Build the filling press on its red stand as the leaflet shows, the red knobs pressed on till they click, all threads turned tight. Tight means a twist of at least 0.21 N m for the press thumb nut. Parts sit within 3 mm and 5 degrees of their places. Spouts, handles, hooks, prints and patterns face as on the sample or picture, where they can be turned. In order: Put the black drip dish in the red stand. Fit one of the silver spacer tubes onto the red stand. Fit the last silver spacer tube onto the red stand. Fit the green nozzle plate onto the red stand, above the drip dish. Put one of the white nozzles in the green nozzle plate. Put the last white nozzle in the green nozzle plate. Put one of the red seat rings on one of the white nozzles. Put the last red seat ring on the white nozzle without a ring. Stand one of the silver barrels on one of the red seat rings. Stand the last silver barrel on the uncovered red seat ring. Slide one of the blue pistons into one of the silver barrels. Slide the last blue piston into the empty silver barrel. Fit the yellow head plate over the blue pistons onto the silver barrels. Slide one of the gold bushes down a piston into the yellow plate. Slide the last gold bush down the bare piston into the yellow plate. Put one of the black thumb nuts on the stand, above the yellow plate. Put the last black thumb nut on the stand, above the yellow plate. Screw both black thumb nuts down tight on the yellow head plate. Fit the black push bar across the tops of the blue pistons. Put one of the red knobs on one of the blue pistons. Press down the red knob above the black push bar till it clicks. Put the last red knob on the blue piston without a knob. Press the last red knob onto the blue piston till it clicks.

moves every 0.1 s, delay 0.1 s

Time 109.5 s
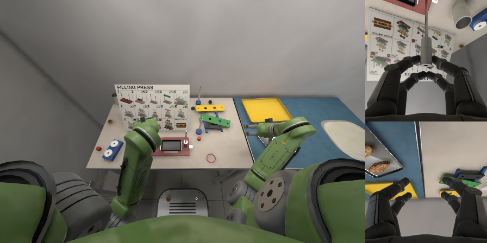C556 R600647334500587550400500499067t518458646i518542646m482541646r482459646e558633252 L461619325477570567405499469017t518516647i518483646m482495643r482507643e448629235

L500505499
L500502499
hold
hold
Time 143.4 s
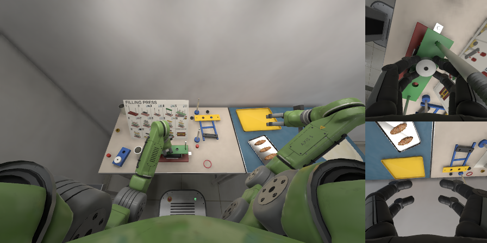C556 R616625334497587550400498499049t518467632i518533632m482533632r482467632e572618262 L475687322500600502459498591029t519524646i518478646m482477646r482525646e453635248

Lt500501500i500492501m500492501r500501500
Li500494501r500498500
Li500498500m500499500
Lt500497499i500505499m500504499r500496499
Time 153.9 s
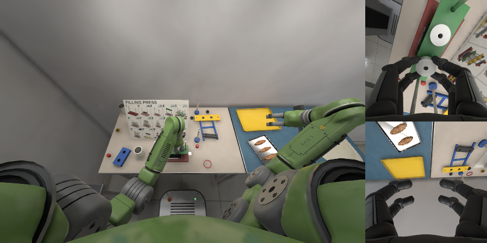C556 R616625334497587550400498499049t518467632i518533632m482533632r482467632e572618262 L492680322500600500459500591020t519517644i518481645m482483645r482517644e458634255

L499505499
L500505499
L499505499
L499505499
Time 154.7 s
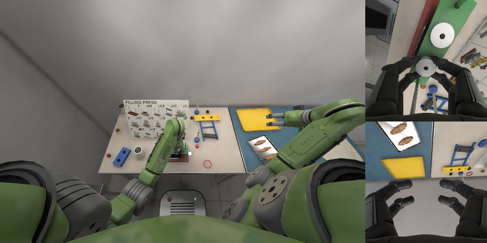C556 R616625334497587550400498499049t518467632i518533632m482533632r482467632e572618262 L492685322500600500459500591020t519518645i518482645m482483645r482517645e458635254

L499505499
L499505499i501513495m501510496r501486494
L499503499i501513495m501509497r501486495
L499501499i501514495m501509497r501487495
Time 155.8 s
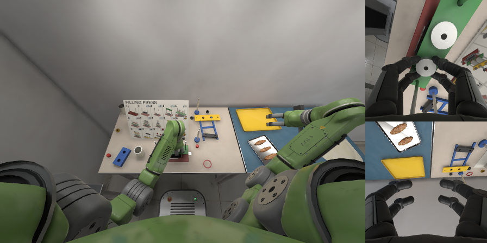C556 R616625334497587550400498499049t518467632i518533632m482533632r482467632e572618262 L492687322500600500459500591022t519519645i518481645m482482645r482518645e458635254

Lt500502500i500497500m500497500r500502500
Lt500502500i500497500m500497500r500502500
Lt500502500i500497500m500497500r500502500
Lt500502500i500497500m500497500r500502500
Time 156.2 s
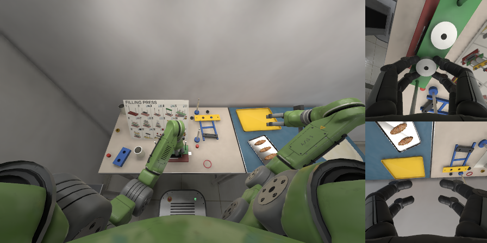C556 R616625334497587550400498499049t518467632i518533632m482533632r482467632e572618262 L492687322500600500459500591026t519521645i518479645m482480645r482520645e458635254

hold
Li500497501m500498501
hold
Lm500498501
Lt500499500
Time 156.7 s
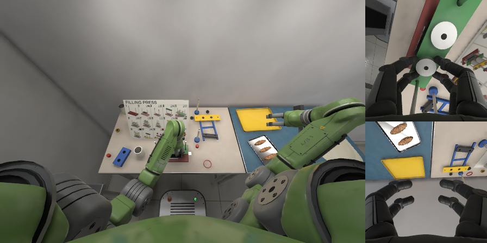C556 R616625334497587550400498499049t518467632i518533632m482533632r482467632e572618262 L492687322500600500459500591030t519523645i518477645m482478645r482521645e458635254

hold
Li500499500
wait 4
Lt500502500i500498500m500496500r500502500
Lt500505501i500495501m500492501r500505501
Lt499506502i500494502m500491502r500506502
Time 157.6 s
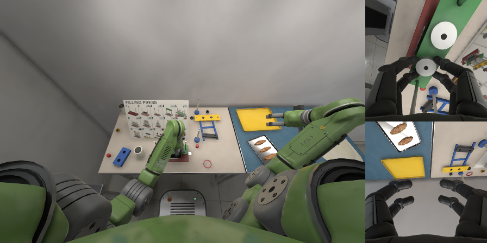C556 R616625334497587550400498499049t518467632i518533632m482533632r482467632e572618262 L492687322500600500459500591031t519523645i518476645m482477645r482522645e458635254

Li500493502m500491502r500506501
Lt499504501i500493502m500492502r500505501
Li500497501
Lt500503501i500501500
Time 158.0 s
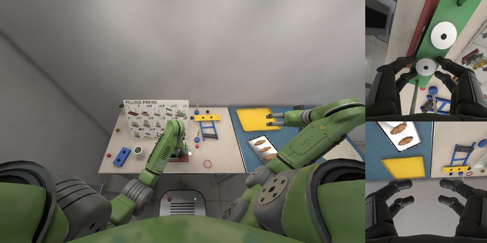C556 R616625334497587550400498499049t518467632i518533632m482533632r482467632e572618262 L492687322500600500459500591043t518528646i518469647m482471646r482529646e458635254

Lt500503501
L499502499500500501500
hold
Li500501500
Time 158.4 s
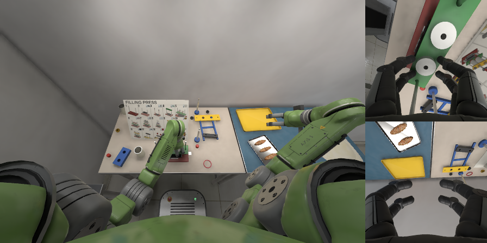C556 R616625334497587550400498499049t518467632i518533632m482533632r482467632e572618262 L492687323500600500459500591043t518530647i518470647m482470646r482529646e458635255

R498500500 L499501498m500496502
R494509503498498500500 L499491498t501501500
R487520506496496500500 L498479500500499499500t501503500i500498500m500494502r500502501
R477532507495495500500 L489469509502492497500t500507499i500492499m500494499r500508500
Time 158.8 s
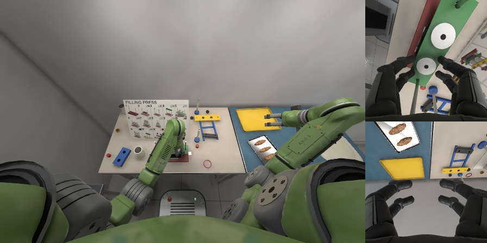C556 R614630336496588547400498496049t518467632i518533632m482533632r482467632e571619263 L492682322500600500459500591044t519531647i518471647m482466648r482530647e458634255

R467541507494494499500 L477464517503485495500i500492500m500497499
R460545506494493499500 L466463521504482494500t500504500
R456545503494492499500 L459463522505481493500i500498500m500500499r500502500
R454544498494491499500 L455464521505481494500
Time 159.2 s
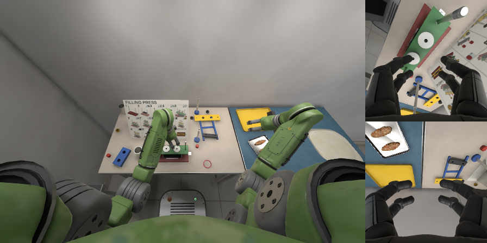C556 R598649338493592538401498486049t518467632i518533632m482533632r482467632e562627259 L479667331509599507437500578058t519537647i518463647m482463647r482537646e455630256

R453543494494491499500 L453465519505482495500
R453541490494491499500 L452468515506483496500
R453540487494490499500 L450469512506484496500
R453539484493489498500 L449470510506484497500
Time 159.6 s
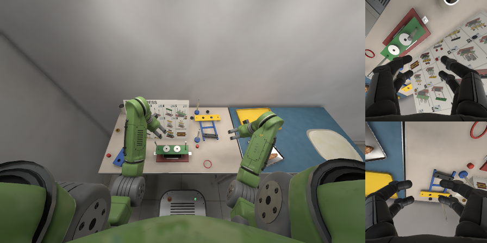C556 R578668334490596528404498472049t518467632i518533632m482533632r482467632e554633250 L459652339513597518419500559058t519537647i518463647m482463646r482537647e452627259

R453538481493488497500 L448471508506485497500
R454538477493487497500 L447472505506485497500
R456537472493486497500e496505487 L446473503506485498500e487487504
R459536468492485496500 L445474500506486499500
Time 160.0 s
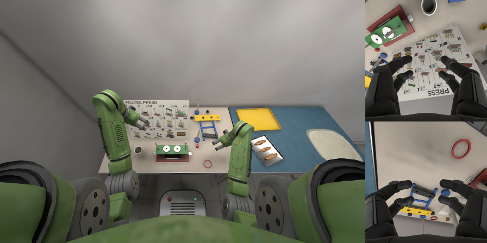C556 R558685325491599514411499454049t518467632i518533632m482533632r482467632e550636241 L436640342513595530408500539058t519537647i518463647m482463646r482537647e446623261

R464534465493485495500 L446475497506487499500
R471532464494485495500 L446475494506487499500
R478526467494486496500 L446476491506487499500
R486520474495489497500 L447478488505488500500
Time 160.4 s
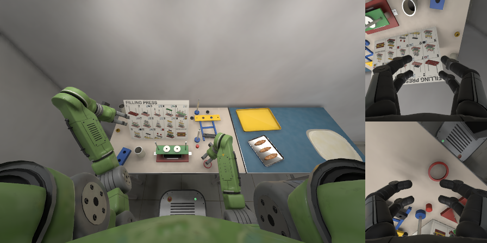C556 R545699310497600503424500436049t518467632i518533632m482533632r482467632e552637231 L412630341508591540402500520058t519537647i518463647m482463646r482537647e439619264

R493515480497492497500 L448479486505488500500
R497508489498495499500 L455481484505489500500
R500503496499498500500 L463485484504491500500
L473491486504493501500
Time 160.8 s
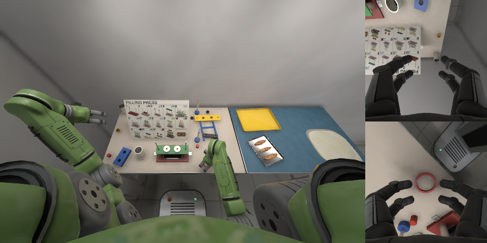C556 R543703305500600500429500429049t518467632i518533632m482533632r482467632e553637228 L392622335502588547400500504058t519537647i518463647m482463646r482537647e431616264

L482496488503494501500
L491498493
L498499497
hold
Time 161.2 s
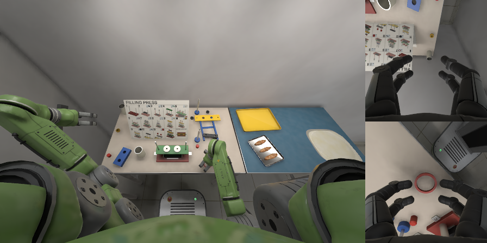C556 R543703305500600500429500430049t518467632i518533632m482533632r482467632e553637229 L386621332499587550400500499058t519537647i518463647m482463646r482537647e430617262

hold
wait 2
L502499499
R501500500
L502499499
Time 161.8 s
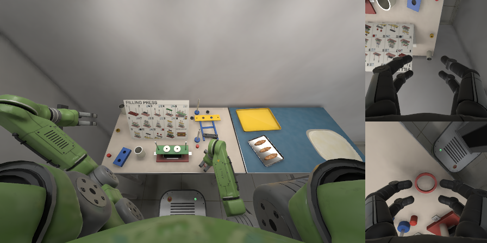C556 R543703305500600500429500430049t518467632i518533632m482533632r482467632e553637229 L386621332499587550400499499058t519537647i518463647m482463646r482537647e430617262

R501500500
hold
R501500499
R501503499
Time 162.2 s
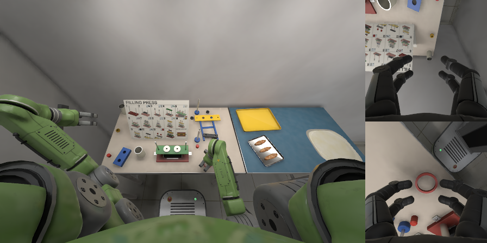C556 R543704305500600500429500430049t518467632i518533632m482533632r482467632e553637229 L387621332499587550400499499058t519537647i518463647m482463646r482537647e430617262

R501509498
R501514497
R501515498
R501512499501500500500
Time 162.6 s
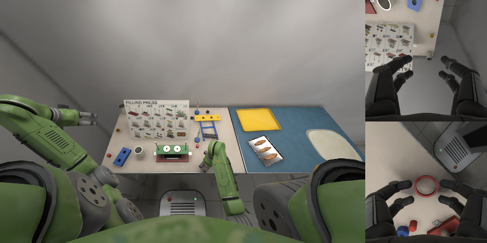C556 R543709304500600500429500430049t518467632i518533632m482533632r482467632e553638229 L387621332499587550400499499058t519537647i518463647m482463646r482537647e430617262

R501506499
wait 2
Rt500502499i500498499m500499499r500502499
Rt500507499i500493499m500493499r500507499
Rt500501500i500499500m500499500r500501500
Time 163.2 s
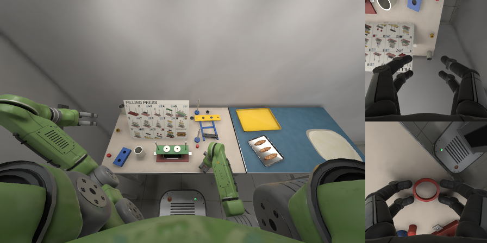C556 R544710304500600500429500430047t518468631i518532632m482532632r482468631e553639228 L387621332499587550400499499058t519537647i518463647m482463646r482537647e430617262

Rt500501500i500497499m500497499r500503499
Rt500506499i500496499m500496499r500504499
Ri500494499m500494499r500506499
Ri500495500r500505500
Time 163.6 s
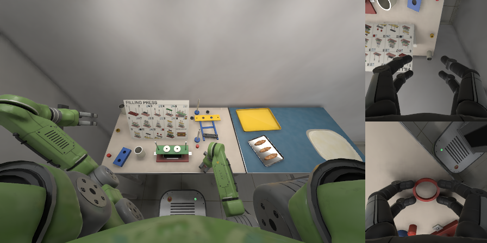C556 R544710304500600500429500430038t518473631i518528631m482528631r482473631e553639228 L387621332499587550400499499058t519537647i518463647m482463646r482537647e430617262

Rt500500499i500498499m500497499r500501500
Rt500501498i500495498m500493497r500505498
Rt500503498i500492497m500490496r500508497
R500501499i500494497m500493497r500507497
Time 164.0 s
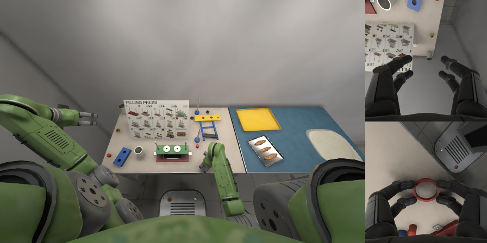C556 R544710304500600500429500430038t519473631i518527631m482527631r482473631e553639228 L387621332499587550400499499058t519537647i518463647m482463646r482537647e430617262

Ri500494498m500494498
Rm500493498r500508497
Rt500505498i500492497m500492497
Rm500491497r500510496
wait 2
R501487500
R500471501
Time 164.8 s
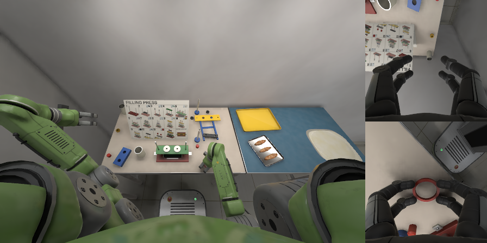C556 R544708305500600500429500430037t519473631i518527631m482527631r482473631e553638228 L387621332499587550400499499058t519537647i518463647m482463646r482537647e430617262

R499455504500499500500m500492497r500509496
R496445508500498500500m500491497r500510496
R491441515499498500500
R486441521499498500500
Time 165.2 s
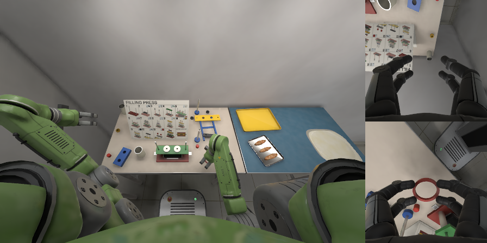C556 R541686309500600501430501428037t519473631i518527631m482527631r482473631e553634233 L387621332499587550400499499058t519537647i518463647m482463646r482537647e430618263

R480445527499497500500
R474449530500497500500
R468455532500496500500i500493497m500493497r500508496
R462461533500495500500t500503499i500494498m500494498r500507497
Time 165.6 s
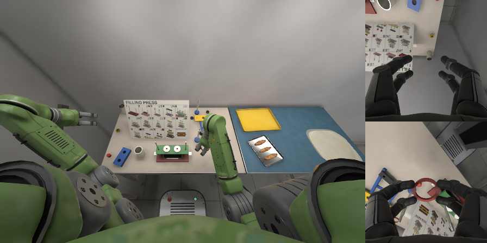C556 R530664321500600500434501425037t519473631i518527631m482527631r482473631e549625250 L387621332499587550400499499058t519537647i518463647m482463646r482537647e430618262

R455470531500493501500
R449480526500492501500t500504499
R445498515500490501500i500493497m500493497r500508496
R446516502500488501500t500505498i500492496m500492497r500509496e480498513 Le500501500
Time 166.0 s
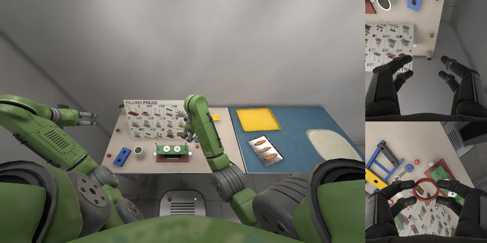C556 R509656332500600499444500417037t519473631i518527631m482527631r482473631e540619267 L387621332499587550400499499058t519537647i518463647m482463646r482537647e430617262

R457534488501488501500i500491496m500491497r500510496e489508497
R470545478501489501500
R485549475501492501500
R494544480501495502500
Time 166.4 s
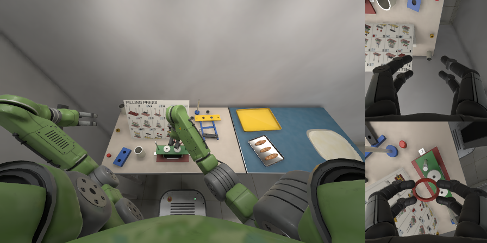C556 R494673326501600500457500410037t519473631i518527631m482527630r482473631e538625263 L387621331499587550400500499058t519537647i518463647m482463646r482537647e431618262

R499536487500497502500
R501525494
R501513497t500504499i500493497m500493498r500509496
Rt500503499i500494498m500494498r500507497
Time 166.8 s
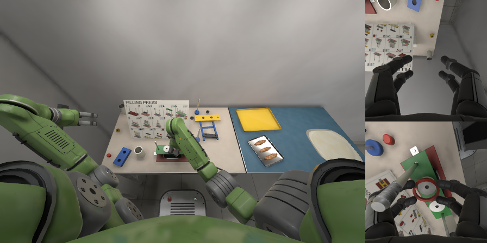C556 R493684322500600500460500408037t519473631i518527631m482527630r482473631e539630260 L387621332499587550400499499058t519537647i518463647m482463646r482537647e430618262

hold
hold
hold
R501500499
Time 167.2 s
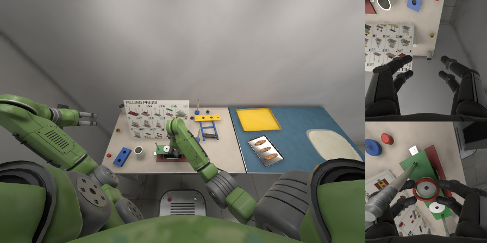C556 R494684322500600500460500408037t519473631i518527631m482527631r482473631e539630260 L387621332499587550400500499058t519537647i518463647m482463646r482537647e430618262

R501502499
R500505499
R500505499
hold
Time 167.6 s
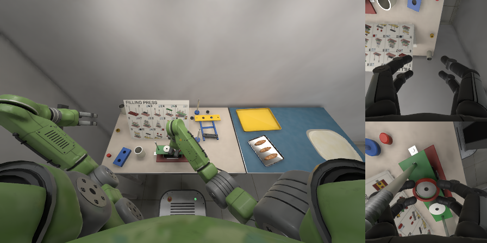C556 R493686322500600500460499408037t519473631i518527631m482527631r482473631e539631260 L387621332499587550400499499058t519537647i518463647m482463646r482537647e430618262

hold
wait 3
R500500499
R500501498499500500500
R500502498
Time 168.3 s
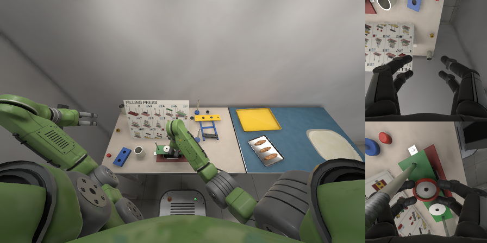C556 R493686322500600500460499408037t519473631i518527631m482527631r482473631e539631260 L387621332499587550400499499058t519537647i518463647m482463646r482537647e430618262

R501504499
R501505499
R501505499
R501505499
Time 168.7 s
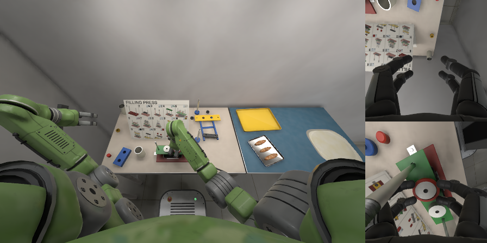C556 R493688322500600499460499408037t519473631i518527631m482527631r482473631e539631260 L387621332499587550400499499058t519537647i518463647m482463646r482537647e430618262

R501505499
R501504499
hold
Ri501493497m501494498r501508496
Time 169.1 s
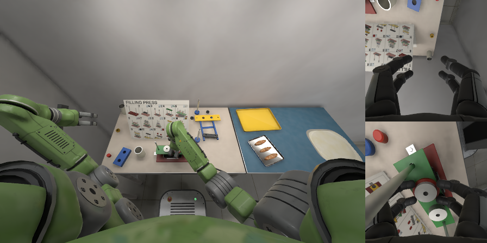C556 R493690322500600499460499409037t519473631i518527631m482527631r482473630e539632260 L387621332499587550400499499058t519537647i518463647m482463646r482537647e430618262

Ri501494497m501494498
Ri501493497m501493498
Ri501493497m501494498r501508497
Ri501492497m501493498r501509497
Rt500502499i500496498m500496499r500505498
Rt500500499i500499500m500499500r500501500
Rt500499500i500501500m500501500r500499500
Rt500498500i500502500m500502500r500498500
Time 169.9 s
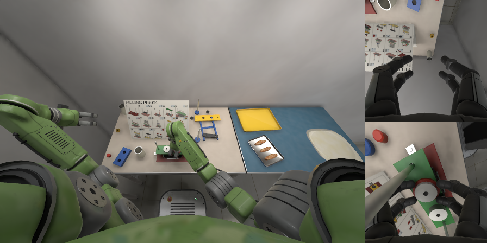C556 R493690322500600499460499408038t519473630i518527631m482527631r482472630e539632260 L387621332499587550400499499058t519537647i518463647m482463646r482537647e430618262

Rt500497500i500503500m500503500r500497500
Rt500496500i500504500m500504500r500496501
Ri500504500r500497500
hold
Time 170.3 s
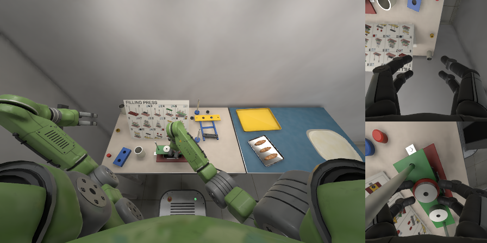C556 R493691322500600499460499408045t519469630i518531631m482531631r482469631e539632260 L387621332499587550400499499058t519537647i518463647m482463646r482537647e430618262

Rr500499500
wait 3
R501488500
R502475503500501500500t499499501i500501501m500501501r500499501
R506466514500504500500
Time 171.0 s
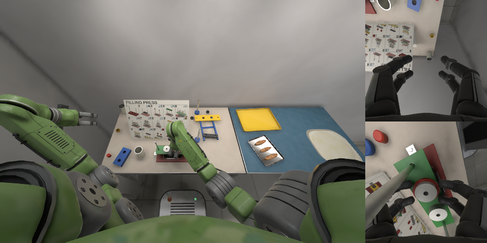C556 R493687322499600499460499409048t519468630i518532631m482532631r482468630e539630261 L387621332499587550400499499058t519537647i518463647m482463646r482537647e430618262

R511462526501507501500t500499501r500499501
R517458533501509501500
R522457533501512501500t500500501
R530459522501519501500
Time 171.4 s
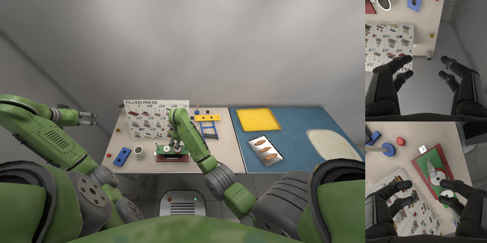C556 R498670334498600500450499414049t519467631i518533632m482533631r482467632e537623269 L387621332499587550400500499058t519537647i518463647m482463646r482537647e430618262

R537463506501525501500
R541474484500529500500e517490480 Le500501500
R542487466499531500500
R541499456499530499500
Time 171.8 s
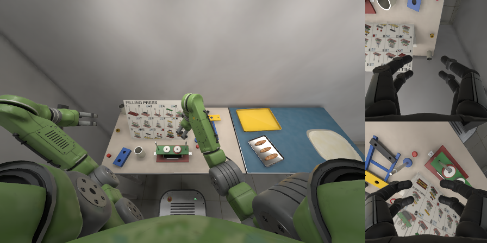C556 R514658333497600502421499439049t518467632i518533632m482533631r482467632e544620261 L387622331499587550400499499058t519537647i518463647m482463646r482537647e430619262

R538508453499528498500
R536515454498527498500
R533520456497525499500
R528523462497521499500
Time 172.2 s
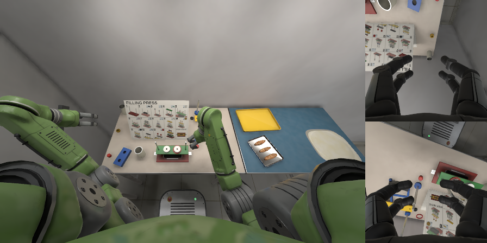C556 R530661315498600502403499477049t518467632i518533632m482533631r482467632e551626242 L387622332499587550400499499058t519537647i518463647m482463646r482537647e430619263

R523523469498516499500
R516521478499511499500
R509517487499507499500
R504510494499504499500
